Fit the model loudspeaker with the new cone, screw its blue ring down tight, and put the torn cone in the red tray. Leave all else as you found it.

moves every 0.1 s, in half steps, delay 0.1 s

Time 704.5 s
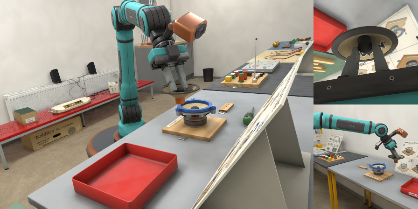C517 R512539407523584451591500542026

R403482400499518502500
R405484401499518502500
R408488403499516502500
R414498412497516501500
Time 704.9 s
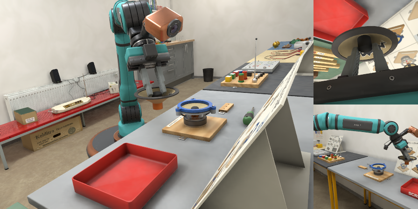C517 R498536392518584450594500534026

R425514422497516501500
R436532434497516501500
R447550446499516502500
R458568458500516500500
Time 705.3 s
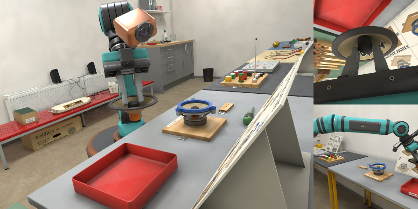C517 R484539377513584447597500524026

R469582470500514500500
R481592485500512500500
R488592492499510502500
R496574499
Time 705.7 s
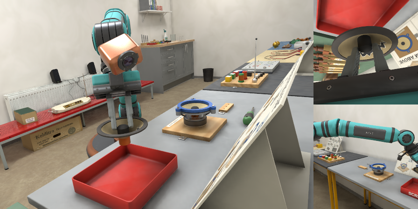C517 R478554371509584447599500516026

R499554502499506502500
R501528503
hold
hold
